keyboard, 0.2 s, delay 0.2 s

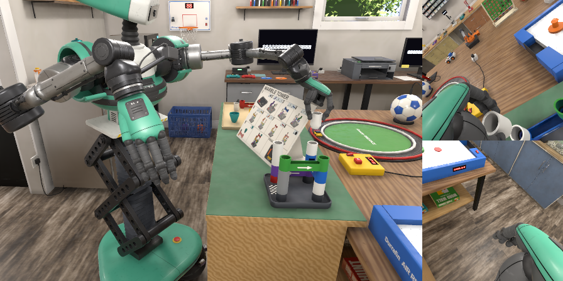R -102 265 547, 14 94 31, 38 24 -89, 96, tips 15 -12 123, 21 106 124, 4 106 125, -13 107 122, -28 104 102. L 358 309 954, 0 100 0, -100 0 0, 27, tips 15 -25 124, 24 -66 126, 6 -67 125, -10 -43 56, -22 -42 51. Base. Camera 1338, 0 38 92, 100 0 0

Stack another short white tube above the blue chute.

L> x15
